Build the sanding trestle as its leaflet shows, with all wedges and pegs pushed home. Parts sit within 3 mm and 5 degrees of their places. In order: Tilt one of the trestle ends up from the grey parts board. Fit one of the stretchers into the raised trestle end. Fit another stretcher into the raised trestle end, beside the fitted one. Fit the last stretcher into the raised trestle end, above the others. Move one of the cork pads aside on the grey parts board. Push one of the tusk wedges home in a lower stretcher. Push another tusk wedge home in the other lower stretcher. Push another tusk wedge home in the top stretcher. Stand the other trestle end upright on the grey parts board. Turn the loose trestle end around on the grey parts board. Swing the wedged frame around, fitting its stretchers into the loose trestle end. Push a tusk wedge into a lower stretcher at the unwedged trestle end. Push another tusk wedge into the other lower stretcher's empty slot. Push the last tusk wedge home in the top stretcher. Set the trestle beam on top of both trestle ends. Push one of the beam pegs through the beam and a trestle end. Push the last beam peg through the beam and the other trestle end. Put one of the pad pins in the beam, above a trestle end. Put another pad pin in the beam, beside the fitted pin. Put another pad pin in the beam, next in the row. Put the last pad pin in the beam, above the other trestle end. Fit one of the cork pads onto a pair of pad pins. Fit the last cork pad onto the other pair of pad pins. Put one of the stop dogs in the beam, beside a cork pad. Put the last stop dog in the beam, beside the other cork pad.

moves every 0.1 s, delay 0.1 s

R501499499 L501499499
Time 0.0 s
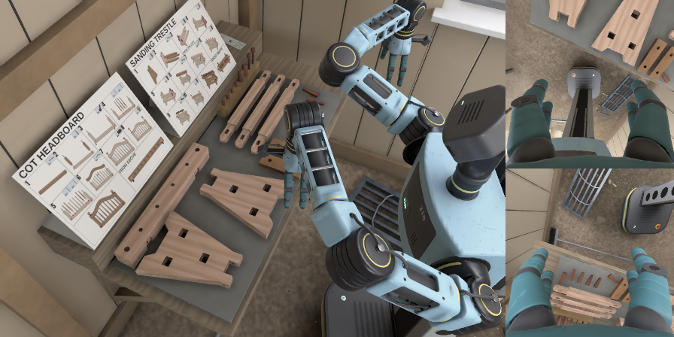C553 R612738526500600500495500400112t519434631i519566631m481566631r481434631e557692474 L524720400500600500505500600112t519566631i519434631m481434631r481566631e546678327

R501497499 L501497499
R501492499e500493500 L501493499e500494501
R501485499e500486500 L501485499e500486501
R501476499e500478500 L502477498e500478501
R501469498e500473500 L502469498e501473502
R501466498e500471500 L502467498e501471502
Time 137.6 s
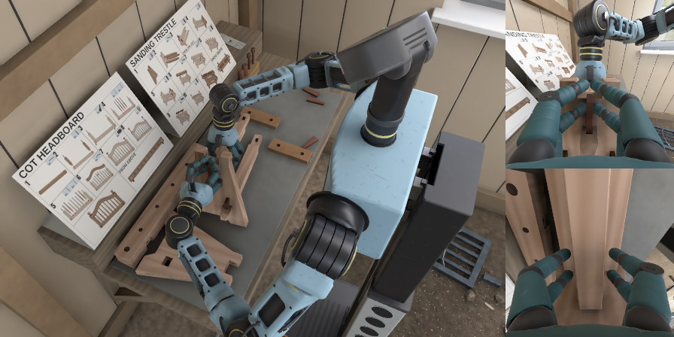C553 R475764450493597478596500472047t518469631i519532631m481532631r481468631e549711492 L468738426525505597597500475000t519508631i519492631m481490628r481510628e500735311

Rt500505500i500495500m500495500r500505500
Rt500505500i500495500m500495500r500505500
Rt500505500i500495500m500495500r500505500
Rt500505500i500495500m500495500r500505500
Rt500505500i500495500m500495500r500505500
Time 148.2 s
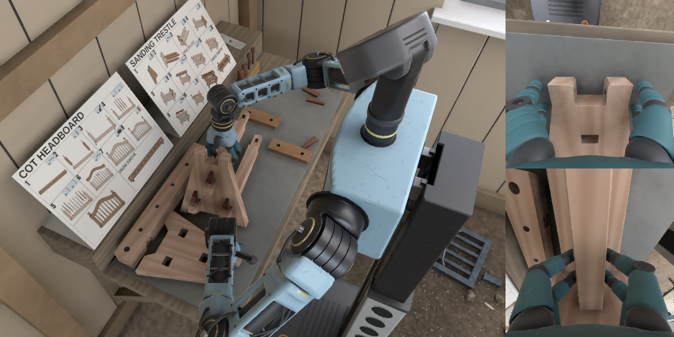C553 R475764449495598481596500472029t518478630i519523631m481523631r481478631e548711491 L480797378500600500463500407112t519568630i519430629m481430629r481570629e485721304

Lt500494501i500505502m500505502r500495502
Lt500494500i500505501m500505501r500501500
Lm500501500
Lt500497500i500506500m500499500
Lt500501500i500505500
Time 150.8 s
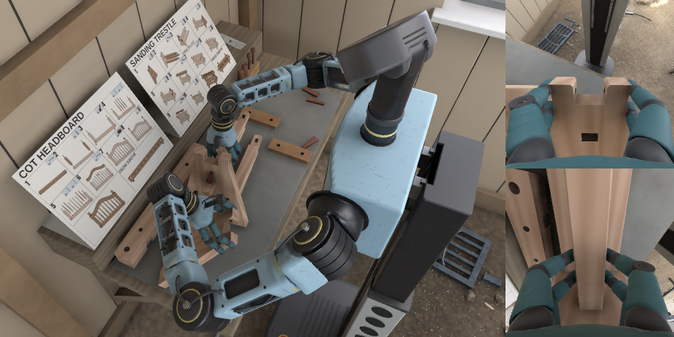C553 R475764449495598481596500472029t518478630i519523631m481523631r481478631e548711491 L480758391565576502503501400093t518555632i519446632m481440633r481561632e475715319

Rt501529487 L494478512502478481500
L494480511503478482500
L493482509504478482500m500556498r500445499
L492483507505478483500
L490485505506478483500
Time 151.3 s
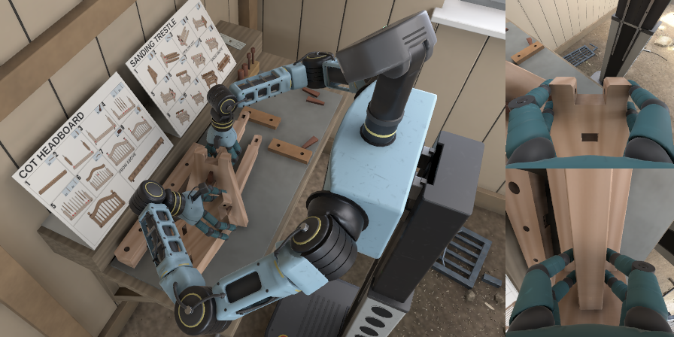C553 R475764449495598481596500473029t519478630i519523631m481523631r481478631e548711491 L478750396576561523528501404093t518555632i519446632m481440633r481561632e476716318

L489486504507478483500
L488488502508478484500
L487489500509477484500
L487490498510477485500
L486491496511477485500
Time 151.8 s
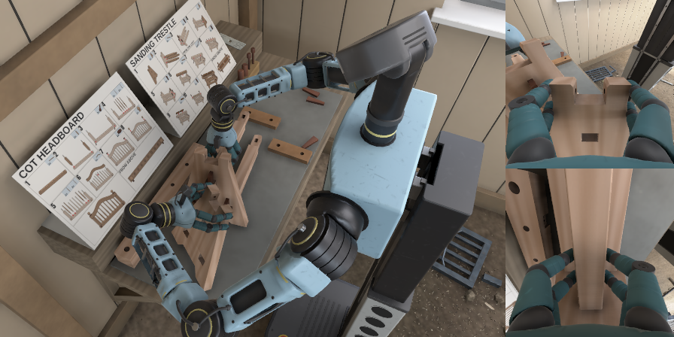C553 R475764449495598481596500473029t519478630i519523631m481523631r481478631e548711491 L473744398576542550554501416093t518555632i519446632m481440633r481561632e479718312

L485493494512478486500
L484494492513478487500
L483495491513478488500
L483496490514478488500
L482497489515478489500
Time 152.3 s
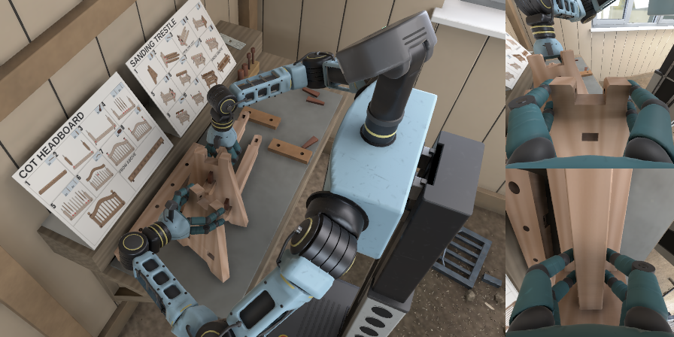C553 R475764449495598481596500473029t519478630i519523631m481523631r481478631e548711491 L465741396561518577578501437093t518555632i519446632m481440633r481561632e487721302

L481497487515478490500t500464499i499557491m499555498r499446499
L478498485513477492500
L475499482510477495500
L472501478508477497500
L475502480505481498500
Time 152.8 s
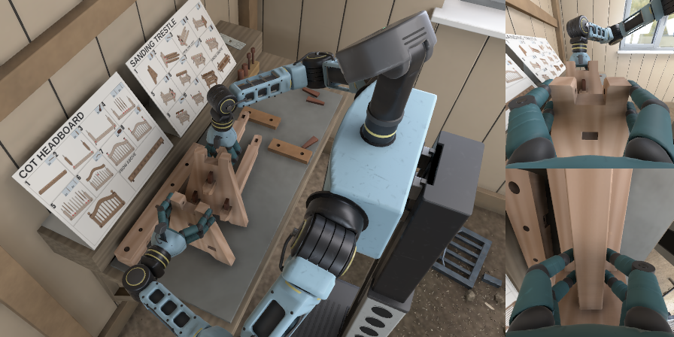C553 R475764449495598481596500473029t519478630i519523631m481523631r481478631e548711491 L455740390536499593593501464093t518555632i519446632m481440633r481561632e496724296

L482501485t501463499i499557491m499554498r499447499
L491500492502494499500
hold
hold
hold
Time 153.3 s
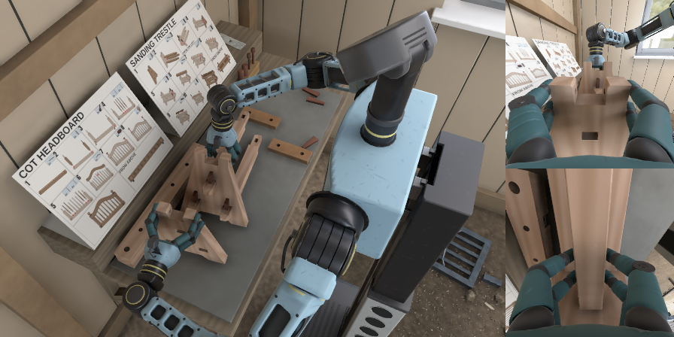C553 R475764449495598481596500473029t519478630i519523631m481523631r481478631e548711491 L450741387526496596597500474093t518555632i519446632m481440633r481561632e499725294

Li499557491m499554498r499448500
R503499499 L503499500 B501501500
R506499500 L506499501 B504502500
R509499500 L509499501 B506504500
R512499500 L512499501 B509505500
R514499501 L515499501 B510506500
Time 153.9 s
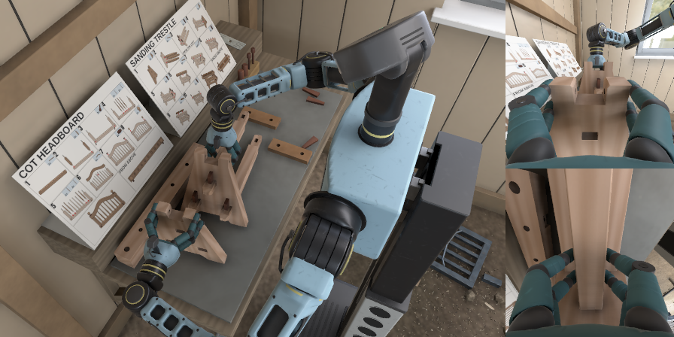C553 R474764449495598481596500473029t519478630i519523631m481523631r481478631e547711492 L449741387526496597597501474093t518555632i519446632m481440633r481561632e497725293

R517499501 L518499501 B512507500
R519499502 L520499501 B513508500
R520499502 L521499501500500500500 B513508500
R519499502 L520499501 B512508500
R519499502 L520499501i499557491m499554498r499449500 B512507500
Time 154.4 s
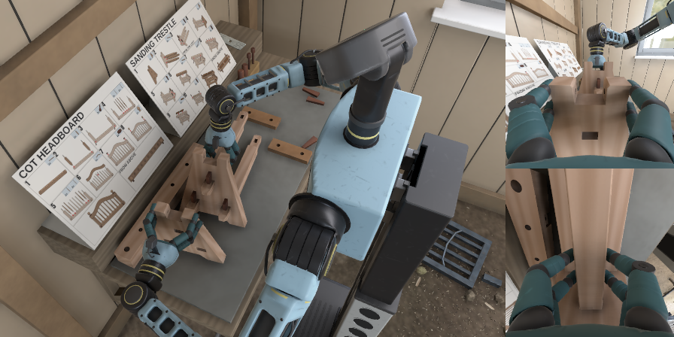C553 R474764449495598481596500473029t519478630i519523631m481523631r481478631e545711494 L449741387525496597597501475093t519555632i519446632m481440633r481561632e494724288

R518499501 L518499501 B510506500
R515499501 L516499502 B508505500
R512499501t499528488 L513499501 B506504500
R509499501 L510499500i499558491m499554499r499449500 B504502500
Li499558491m499554499r499449500
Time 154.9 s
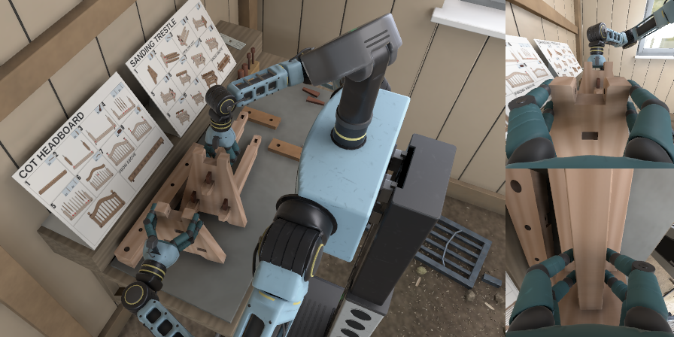C553 R474764449494598481596500472029t518478630i519523631m481523631r481478631e545710496 L449741387525496597597501475093t519555632i519446632m481440633r481561632e492723286

R505499500 Li499558490m499554498r499449500
R504498500 Li499558490m499554498r499449500
Li499558490m499553498r499449500
L502499500i499558490m499553498r499449500
Li499558490m499553498r499449500
Li499558490m499553498r499450500
